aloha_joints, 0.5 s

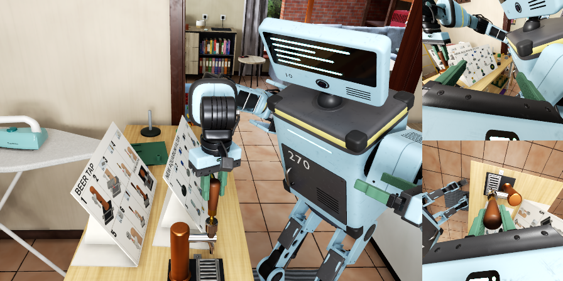R joints 135 -1 -92 58 -69 100 -22, 527 36 302, 0 0 -100, 99 -12 0, 31. L joints 28 50 41 134 -33 79 -39, 258 268 376, 3 -100 -7, -98 -1 -21, 110. Torso joints 446. Base. Camera 904 540 783, -51 -71 -48, -82 57 4
[0.494, 0.881, 0.709, 2.331, -0.578, 1.387, -0.688, 1.00, 2.348, -0.026, -1.603, 1.016, -1.208, 1.745, -0.385, 0.28, 0.446, 0.000, 0.000, 0.000]

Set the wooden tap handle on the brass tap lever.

[0.493, 0.880, 0.706, 2.329, -0.580, 1.388, -0.691, 1.00, 2.398, -0.027, -1.710, 1.020, -1.110, 1.681, 0.493, 0.24, 0.446, 0.000, 0.000, 0.000]
